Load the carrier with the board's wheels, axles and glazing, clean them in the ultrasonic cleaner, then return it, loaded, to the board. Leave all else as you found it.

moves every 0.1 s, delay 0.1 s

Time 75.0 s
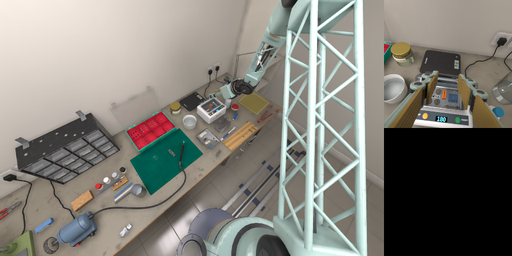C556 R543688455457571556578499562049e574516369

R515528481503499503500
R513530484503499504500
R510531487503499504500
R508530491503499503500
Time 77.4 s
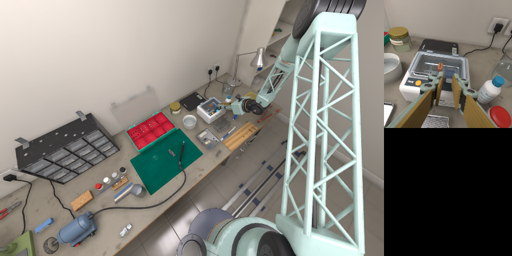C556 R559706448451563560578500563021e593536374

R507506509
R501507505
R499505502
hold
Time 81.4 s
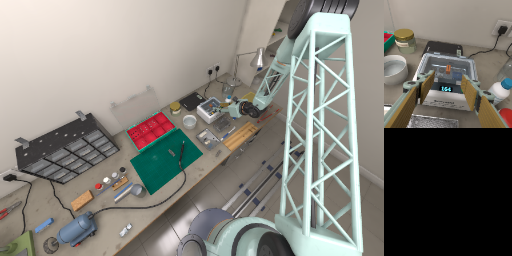C556 R552706443451562561578500563068e590537375

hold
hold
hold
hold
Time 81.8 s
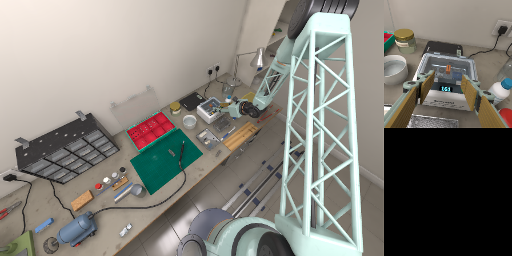C556 R552706443451562561578500563068e590537375

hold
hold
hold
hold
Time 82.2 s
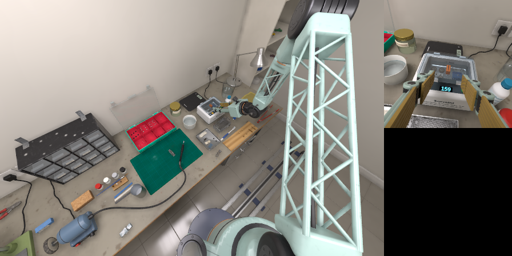C556 R552706443451562561578500563068e590537375

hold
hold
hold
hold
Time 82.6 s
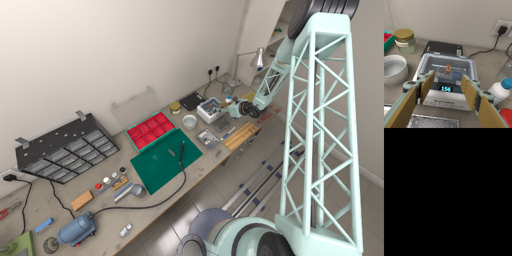C556 R552706443451562561578500563068e590537375

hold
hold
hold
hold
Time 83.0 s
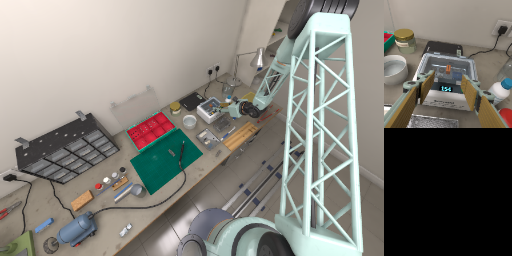C556 R552706443451562561578500563068e590537375

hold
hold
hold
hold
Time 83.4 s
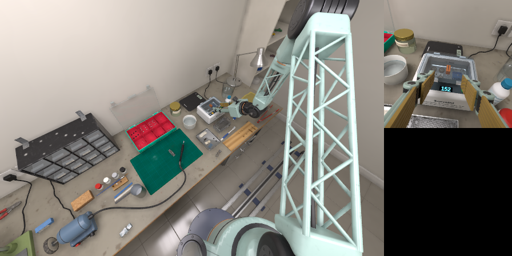C556 R552706443451562561578500563068e590537375

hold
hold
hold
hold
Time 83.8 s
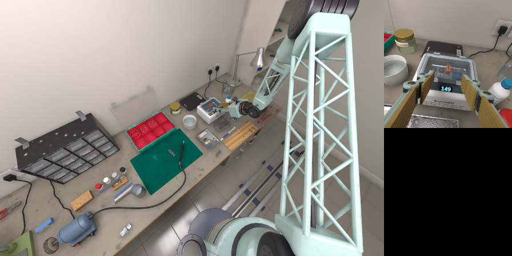C556 R552706443451562561578500563068e590537375

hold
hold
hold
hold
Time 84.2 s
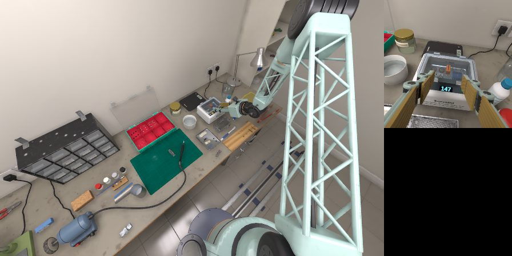C556 R552706443451562561578500563068e590537375

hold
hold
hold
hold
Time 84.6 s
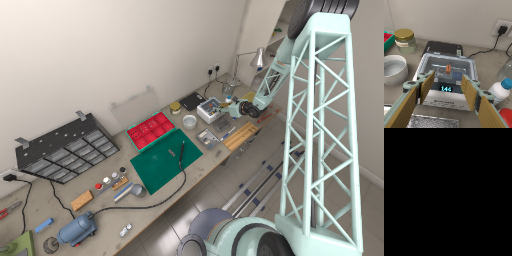C556 R552706443451562561578500563068e590537375

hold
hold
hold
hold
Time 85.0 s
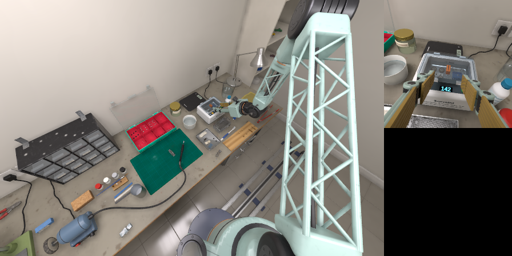C556 R552706443451562561578500563068e590537375

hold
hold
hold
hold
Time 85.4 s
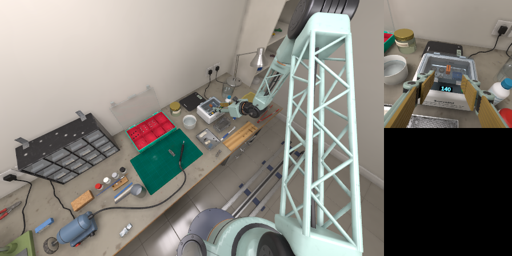C556 R552706443451562561578500563068e590537375

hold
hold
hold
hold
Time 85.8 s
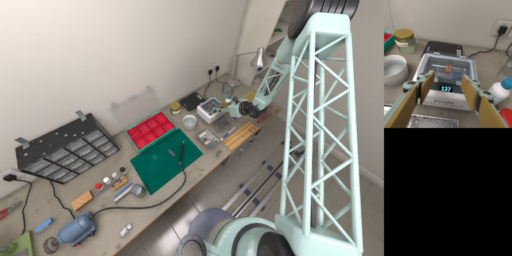C556 R552706443451562561578500563068e590537375

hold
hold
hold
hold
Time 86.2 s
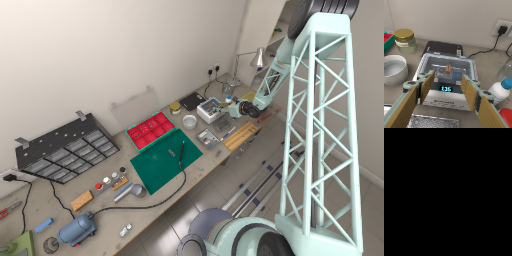C556 R552706443451562561578500563068e590537375

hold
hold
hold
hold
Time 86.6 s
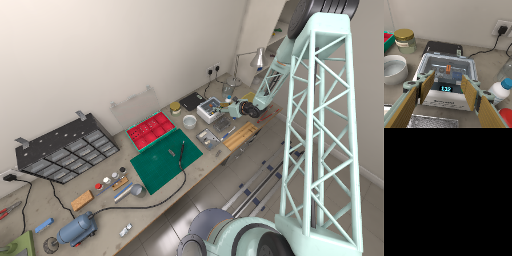C556 R552706443451562561578500563068e590537375

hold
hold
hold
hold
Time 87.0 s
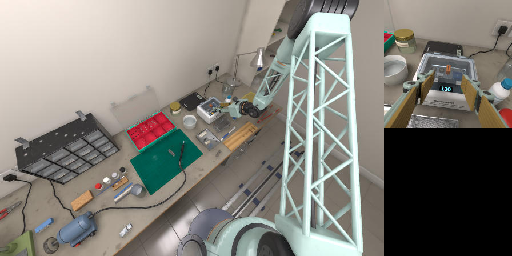C556 R552706443451562561578500563068e590537375

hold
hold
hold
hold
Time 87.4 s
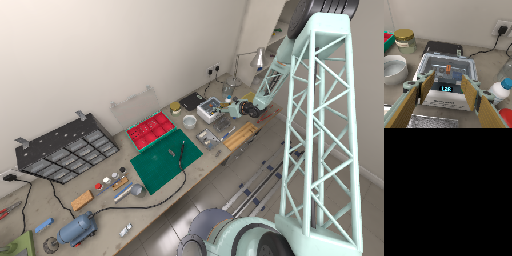C556 R552706443451562561578500563068e590537375

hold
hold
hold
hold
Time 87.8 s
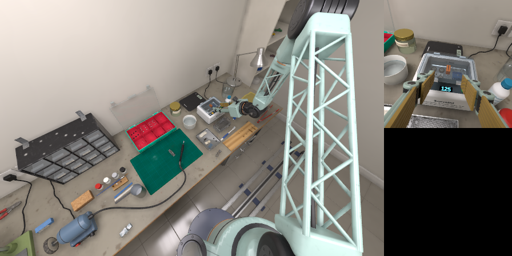C556 R552706443451562561578500563068e590537375

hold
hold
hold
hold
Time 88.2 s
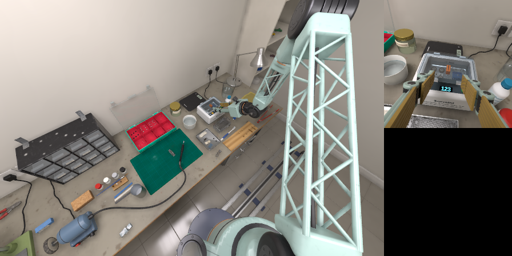C556 R552706443451562561578500563068e590537375

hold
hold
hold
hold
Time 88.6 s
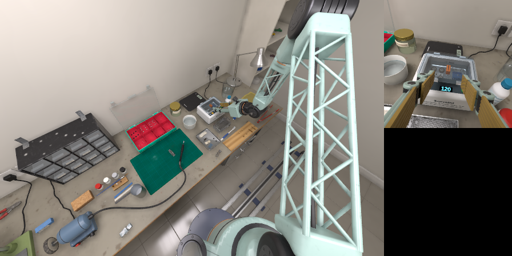C556 R552706443451562561578500563068e590537375

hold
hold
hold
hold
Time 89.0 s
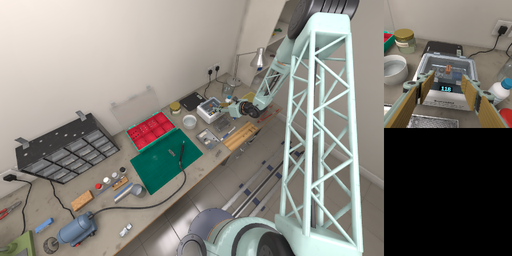C556 R552706443451562561578500563068e590537375

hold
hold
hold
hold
